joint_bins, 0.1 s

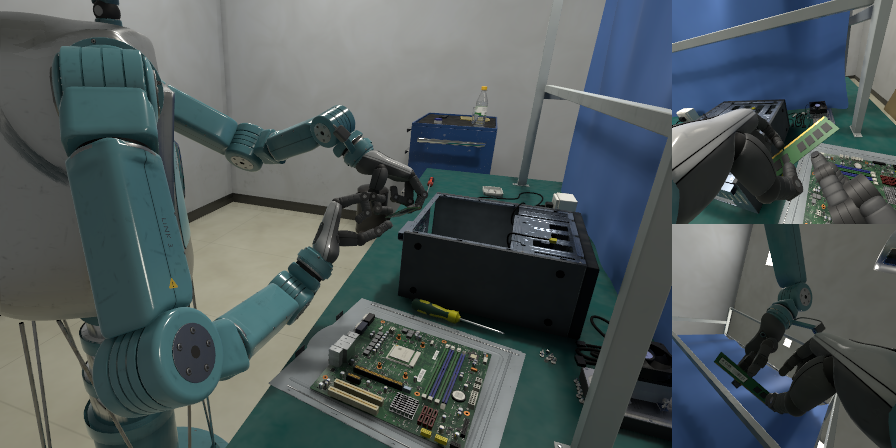R joints 6 40 -45 109 58 62 -79, 461 -205 259, 97 -20 17, -6 49 87, 19, tips 15 23 125, 15 70 126, 6 44 74. L joints 64 -3 -62 82 32 -64 66, 516 -186 237, -8 -52 -85, -96 26 -6, 15, tips 17 -26 107, 17 -66 108, 6 -45 63. Torso joints 312. Camera 93 -790 495, 40 84 -36, 91 -42 3

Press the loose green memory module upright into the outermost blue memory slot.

128 128 128 127 128 128 128 51 128 128 128 128 128 128 128 128 128 128 128 128 128 128 128 128 0 128 128 128 128 128 128 128 128 128 128
